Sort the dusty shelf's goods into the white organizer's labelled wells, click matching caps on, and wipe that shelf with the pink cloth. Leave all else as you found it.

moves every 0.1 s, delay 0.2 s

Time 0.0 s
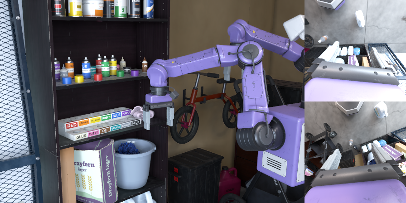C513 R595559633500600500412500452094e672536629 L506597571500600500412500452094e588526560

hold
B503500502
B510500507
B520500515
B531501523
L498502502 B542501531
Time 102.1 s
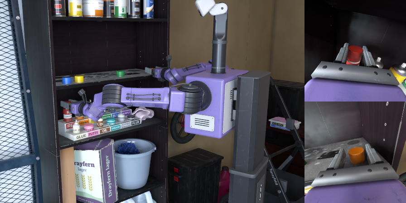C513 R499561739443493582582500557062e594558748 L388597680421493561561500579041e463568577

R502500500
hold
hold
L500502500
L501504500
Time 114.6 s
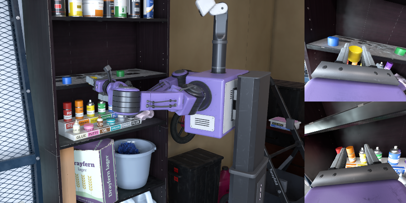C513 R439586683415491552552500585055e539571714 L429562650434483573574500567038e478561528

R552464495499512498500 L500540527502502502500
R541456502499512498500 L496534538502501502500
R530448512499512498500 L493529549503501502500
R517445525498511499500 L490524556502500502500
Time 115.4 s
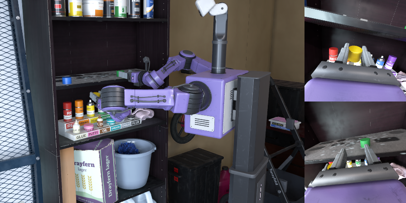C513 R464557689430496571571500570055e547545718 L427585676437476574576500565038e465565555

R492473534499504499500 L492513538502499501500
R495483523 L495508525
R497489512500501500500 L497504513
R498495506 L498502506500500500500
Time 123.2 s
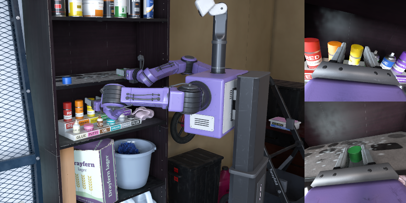C513 R460558700430494572572500570038e551550725 L420595693435491576576500565055e463566572

R515522465501494502500e490496487 L511475439
R506536476501495501500e487508489 L510474440501498501500
R496547488501496501500e485519490 L509473440
R487550500502498502500e486526493 L505469442501497500500
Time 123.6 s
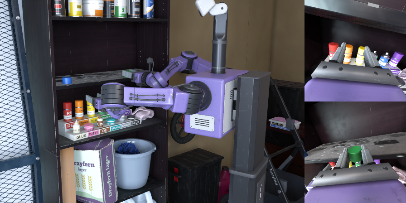C513 R467560687425489566566500575038e549546722 L424587674435489575575500566055e465562555

R476547515502500503500 L498461448501497500500
R466540526503502504500 L489452457501496501500
R458532535504503504500 L476446469501494501500
R455528539504503505500 L465446481500493501500
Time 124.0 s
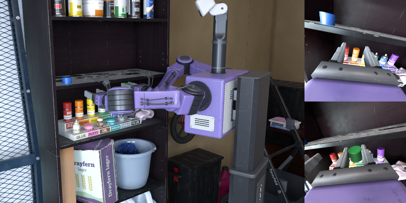C513 R464576685424486563564500577038e544554719 L426577654432489573573500568055e474562533

R454526541504503504500 L455451492500491500500
R457524538504502504500 L453457499500491500500
R465519531504502503500 L459467502500492500500
R474514523503501503500 L470476502500493500500
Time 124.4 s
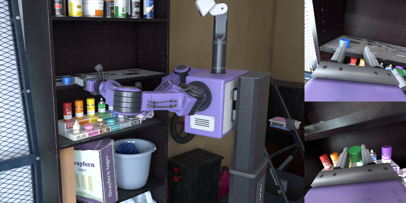C513 R449587698428479566567500574038e542567718 L415558645427488567568500574055e479560528

R485508514 L482486501
R492503507 L491492500
R497501503
R499500501500500500500 L499499500
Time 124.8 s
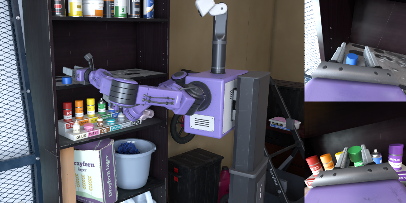C513 R438593707430473566569500573038e540574715 L403549646421488561561500579055e476554534

hold
hold
hold
hold
hold
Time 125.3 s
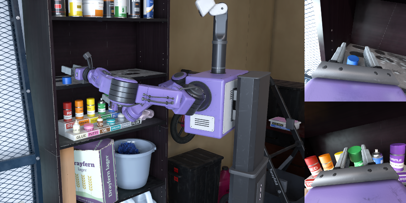C513 R437593708430473566569500573038e540575715 L402548646421488560561500579055e475553534

R501499500 L501499500
R503498499
R505497499 L502498500
hold
R503499499 L502499500
hold
R500500499
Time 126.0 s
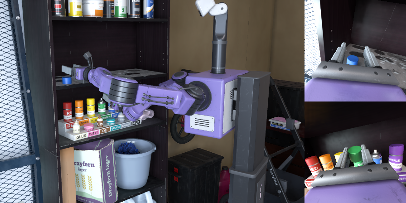C513 R439592708430473566569500573038e540574716 L402547646421488560561500579055e475553534

hold
hold
R495500505 L497507502500500500507
R489500511 L493514505
R485500514 L489524509
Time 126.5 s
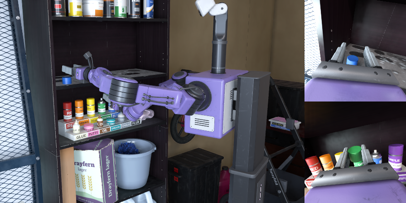C513 R439592707430473566569500573038e540574715 L403548646421488560561500579060e475553534

R484501514 L487528511
R486500513 L489525510
R488501512 L492519507
R489503511496500496500 L496511505
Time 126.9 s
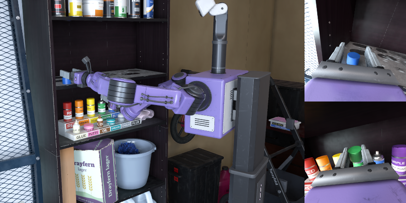C513 R433593712430473566569500573038e539576714 L399556649421488560561500579062e473555538

R490507509492500492500 L497507502500499500500
R491509508488500487500
R494511506487500486500
R497510504489500488500
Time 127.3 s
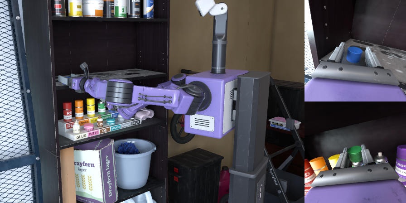C513 R429594716429481568569500573039e540576714 L397560651421488560560500580062e471556540

R499509502493500493500
R499511501496499496500
R500513500498500497500 L500500501
R500517500498500497500
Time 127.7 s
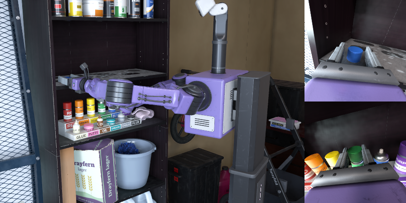C513 R428597717428498569569500572040e540576715 L397560650421488560560500580062e471556540

R501519499497500497500
R501523499496500496500
R501526499496500495500
R500527500
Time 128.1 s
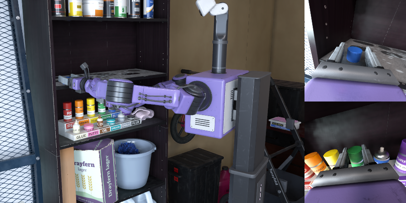C513 R428599717427498569569500573041e540577715 L397560650421488560560500580062e471556541

R500526499495500494500
hold
hold
L495503503
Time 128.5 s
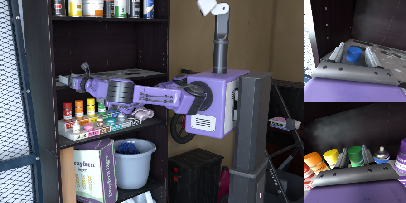C513 R428599718427498568568500573041e540578715 L398559650421487560560500580062e471556541

hold
L494503503
L493504504
L491505505
L491506505
hold
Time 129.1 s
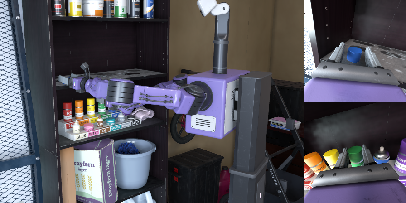C513 R428599718427498568568500573041e540578715 L397560650421487560560500580062e471556541

hold
hold
R500518499497500496500
R500511499498500497500e503503503
R500504499499500498500
